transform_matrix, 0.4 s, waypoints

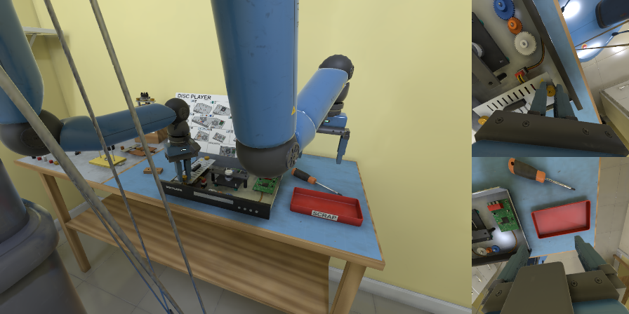R 444 -331 180, 0 0 -100, 0 -100 0, 94. L 369 81 62, 0 0 -100, -79 61 0, 18. Base. Camera -161 -307 436, 85 32 -43, 36 -93 1
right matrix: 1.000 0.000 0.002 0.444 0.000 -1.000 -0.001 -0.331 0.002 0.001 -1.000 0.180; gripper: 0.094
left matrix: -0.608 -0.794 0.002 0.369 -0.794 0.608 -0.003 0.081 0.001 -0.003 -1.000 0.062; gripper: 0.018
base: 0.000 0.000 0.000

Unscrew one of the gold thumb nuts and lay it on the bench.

right matrix: 1.000 0.000 0.002 0.445 0.000 -1.000 -0.001 -0.331 0.002 0.001 -1.000 0.180
left matrix: 0.254 -0.967 0.004 0.369 -0.967 -0.254 -0.001 0.081 0.002 -0.004 -1.000 0.062; gripper: 0.000
